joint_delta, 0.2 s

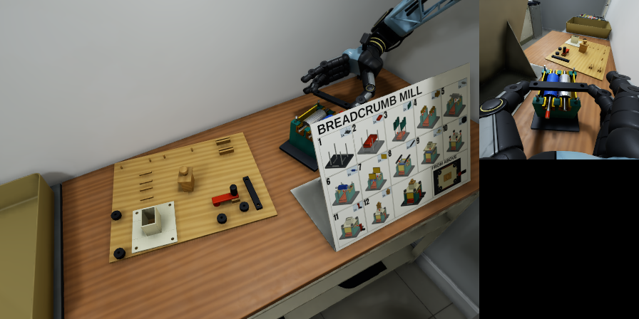R joints 36 71 9 62 33 102 -57, 713 -209 160, -25 89 -38, 96 28 1, 109, tips 0 -67 176, 30 95 176, 0 65 179, -30 99 175. Torso joints 626. Base. Camera 220 311 653, 62 -25 -74, -45 -89 -8

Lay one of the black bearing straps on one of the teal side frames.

R512539509460514535511485t500520500i500500500m500472499r500500500
